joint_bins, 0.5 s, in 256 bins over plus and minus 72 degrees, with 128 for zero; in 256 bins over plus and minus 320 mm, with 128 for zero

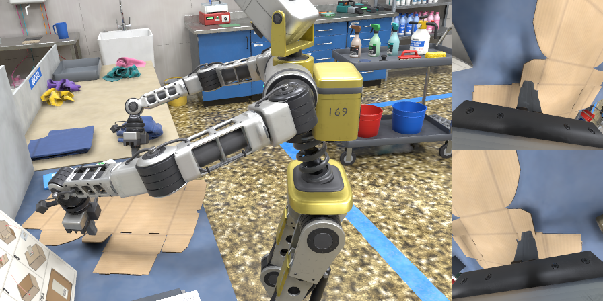R joints 74 28 -91 47 107 -69 12, 578 -198 63, 0 37 -93, 0 -93 -37, 0. L joints 73 30 -91 52 105 -65 15, 578 186 64, 4 -37 -93, -1 -93 37, 0. Torso joints 460. Base. Camera 89 1034 703, 12 -90 -42, -99 -11 -5

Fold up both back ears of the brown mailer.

119 119 131 107 129 131 113 1 120 131 125 130 125 146 126 0 128 128 128 128
